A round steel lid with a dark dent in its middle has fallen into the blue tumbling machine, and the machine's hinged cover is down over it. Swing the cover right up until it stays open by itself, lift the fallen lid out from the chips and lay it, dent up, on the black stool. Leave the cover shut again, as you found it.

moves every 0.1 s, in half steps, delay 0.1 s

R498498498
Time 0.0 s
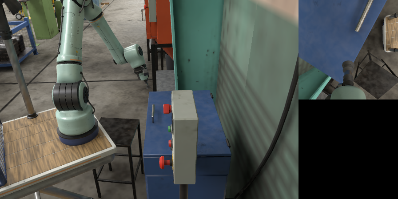C529 R489658557533594487421519442040e419538539

R499498496502504498500
R499500494505512497500
R500502488511522494500
R501502480516534490500
R502504474520546487500
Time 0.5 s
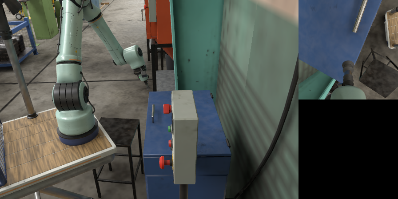C529 R490659555535593488415526454040e417539540

R501506470527556484500
R501506468529562480500
R501504466529562480500
R500504464528562478500
R498506463528562478500
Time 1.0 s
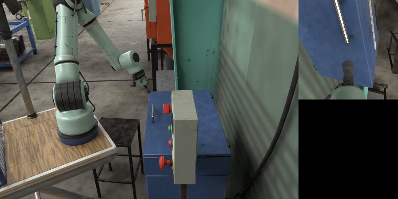C529 R490660547544589490412545513040e407545547

R496508463528562478500
R496508461530560476500
R496510461528560476500
R494512459528560476500
R492514458528560476500
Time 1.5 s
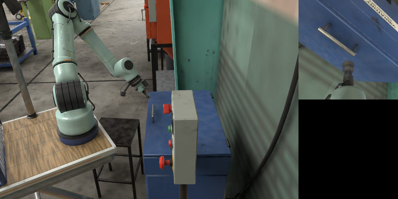C529 R489663537556581483449550570040e396558557

R490518458528560476500
R492520462526554478500
R491518466524544479500
R492514472519534485500
R495510483511522492500
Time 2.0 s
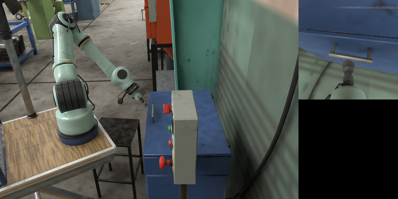C529 R487669527562574473500534594040e390573566

R498504489505512495500
hold
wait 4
R498498498
hold
R498498498
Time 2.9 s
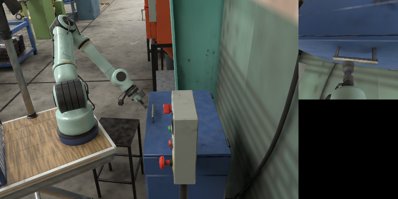C529 R487670525562572471509531595040e389577568

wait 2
R500506498
R502518500
R506530501
R512538502
R518534501
R522526500
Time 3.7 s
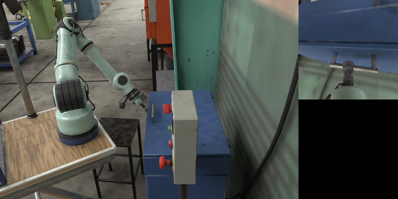C529 R489676525562572471509531595040e394581571

R523514498
R523502496502502500500
R521488497502502502500
R519474497
R521450497503500505500
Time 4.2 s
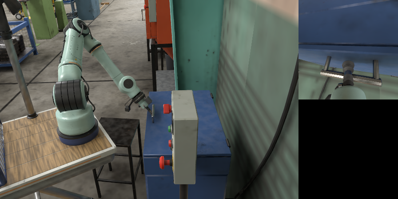C529 R495679525561573470509531595040e403582573

R527426498505502509500
R533408497504504511500
R539402498504504511500
R547400499506504515500
R553402498507506519500
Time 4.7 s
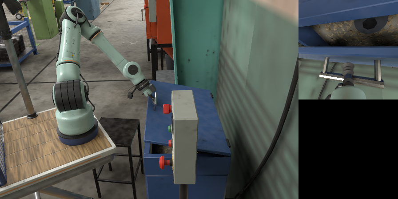C529 R500660525555578472509528595040e404565564

R561406500507506519500
R567410499507506521500e556446454
R573416499506506523500e567454458
R579420498506506523500e580462458
R585426497508504524500e589470460
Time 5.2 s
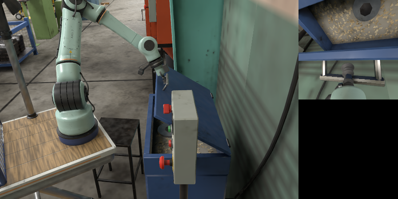C529 R514636524539589475510523597040e414548550

R588432496508506526500
R592440496506506525500
R596446495508504524500
R598454495508504524500
R598460495508504524500
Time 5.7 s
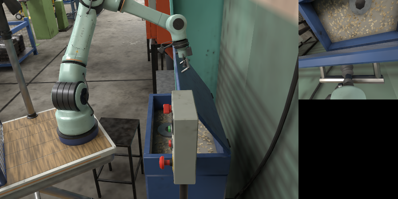C529 R537617524518596481509518598040e439543540

R602466496508504524500
R602472496508504524500
R600478496511504522500
R596484495509502520500
R586490495508502515500
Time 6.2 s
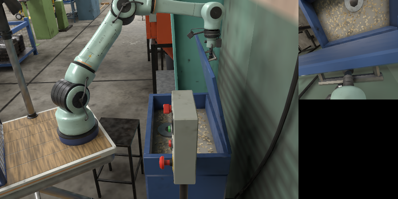C529 R564608524497599488510512599040e472555532

R569494497508502511500
R547488497506500503500
R527478498503500492500
R508460501503500482500
R496448501502498474500e456454519
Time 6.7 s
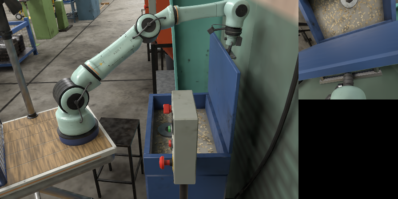C529 R581606523491599493510508599040e493571521

R491444503501498468500
R489448504503498466500
R479450503505496466500
R465456501505492466500
R451474502505490468500
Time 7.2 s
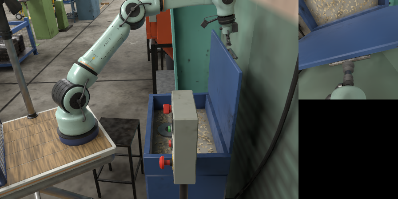C529 R579592524520598496509502600040e476555526

R443496501506490473500
R451520500508490473500
R470538499506490475500
R496544499504490476500
R519536497505492479500
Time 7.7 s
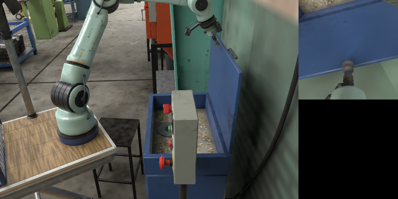C529 R567594524546589505499495600040e452539527

R537522498505492483500
R549510498502492486500
R555504497502494490500
R553502496503494492500e547524497
R545500497503494492500e539520496
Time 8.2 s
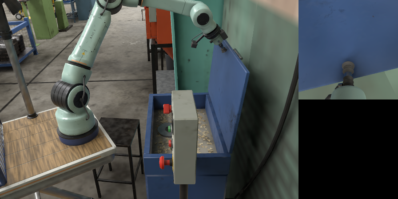C529 R578600524558581512490493599040e458541525

R537500498503496494500
R527500498
R516500499500498498500
R508498499
R504498501
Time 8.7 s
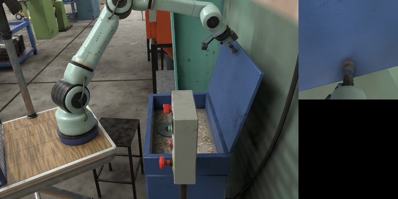C529 R588601523561578515486492599040e467546524

hold
hold
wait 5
R483502503500498502500
R467510505499498504500
R442522509497496508500
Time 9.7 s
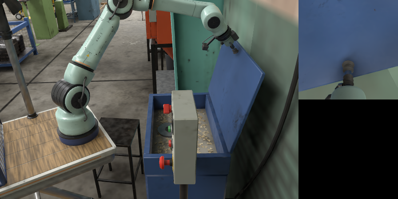C529 R586602524560579516485492599040e465545524

R423532514494494511500
R415544515494494515500
R413552514493494517500
R415560515493494517500
R419564513494494515500
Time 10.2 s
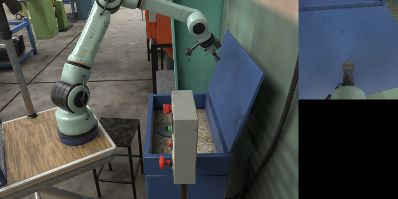C529 R568612527550585515481494598040e455540526

R423570512494494515500
R427574511493494517500e486506522
R434578510493494517500
R438580510494494515500
R440584509494494515500
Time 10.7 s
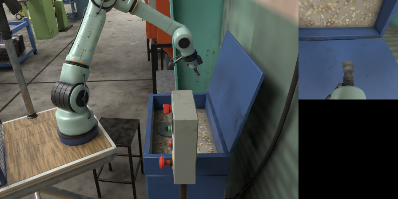C529 R548633531536593512476497597040e450540530

R444588507493494517500
R450590508493494517500
R456592509494494515500
R461594506494494515500e535546532
R465596505493492517500e539552533
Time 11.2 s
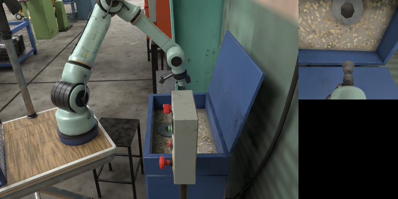C529 R532661534520598507470499596040e457550539

R471598503493492517500e546558532
R477598502496494515500e548562528
R482596501496494514500
R486588500494496513500
R492564499496496512500
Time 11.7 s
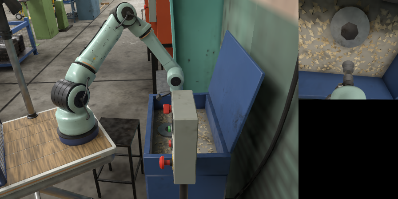C529 R526686535506600502465500594040e467564545

R496538499
R498516500500500502500
R498504500
R498498500
hold
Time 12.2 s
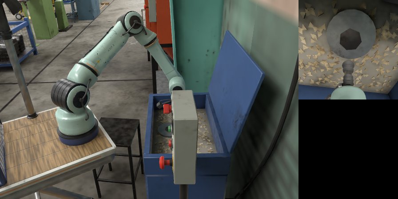C529 R525697535500600500463500593040e473572547

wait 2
R500506500
R502516500500498500460
R504532501
R504542501
R502542500
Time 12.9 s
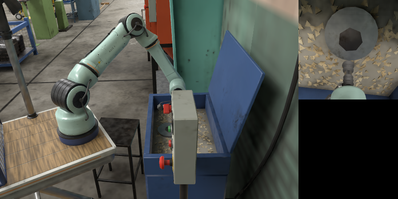C529 R526701536500600500463500593000e475575548

R500536500
R498526500
R498518498
R500510500
R498504500
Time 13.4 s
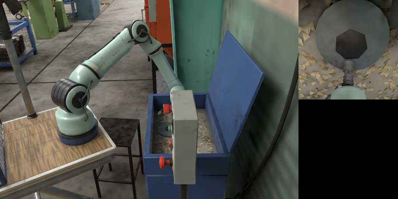C529 R526710536500600500463500593000e479582548

R498502500
hold
hold
R498492500
R498480500500498500500
R498454500500494500500
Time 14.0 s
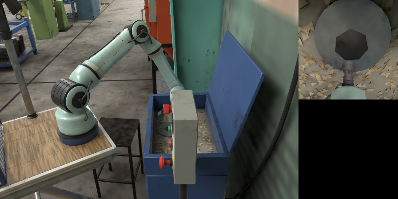C529 R526710536500600500462500593000e479582548

R496428501500492500500e466450499
R493408503500490500500
R491398507500486500500
R486394510500486502500
R483394516498486502500
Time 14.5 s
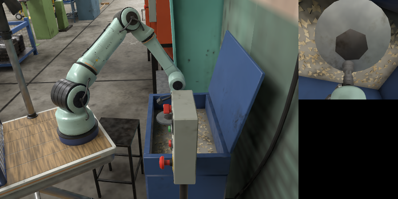C529 R525685537500600501452500588000e466563545

R474400524498486500500
R464406533500488500500e427442490
R455418543500488500500
R445432552500486500500
R435452563500486500500
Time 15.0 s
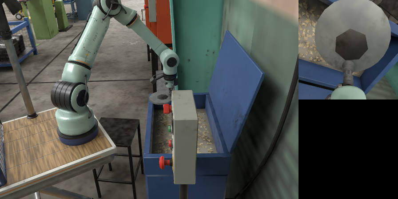C529 R516663546500600500442500582000e450550543

R428474570500486500500
R426496571500486502500
R426512571500486502500e450506524
R428526572500486500500
R428536570500486500500
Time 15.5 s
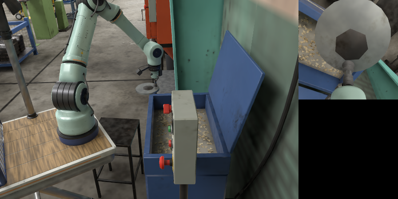C529 R496660566500600500432500573000e433546545

R431544566502486500500
R431548564502486500500
R433552562500486500500
R438556561500486500500
R438562559500486502500e471548544
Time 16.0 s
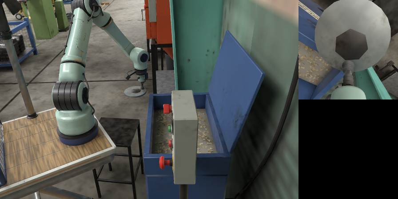C529 R478674585501600500422501563000e424553555

R438564557500486502500
R443566556502488500500
R443568556502488500500
R443568554500486500500
R443570554500486500500
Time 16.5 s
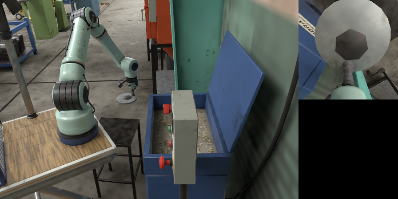C529 R462693601500600500415500553000e417568567

R447572552502486500500
R447574550502486500500
R448576546500486500500
R450578547500486500500
R450580547500486500500e472586524
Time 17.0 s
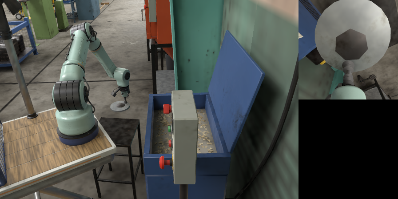C529 R447715616500600500409500541000e410587576

R455582543500486500500e473588520
R455582541502486500500e479590515
R457584542502486500500
R461588538500486500500
R464590535500486500500
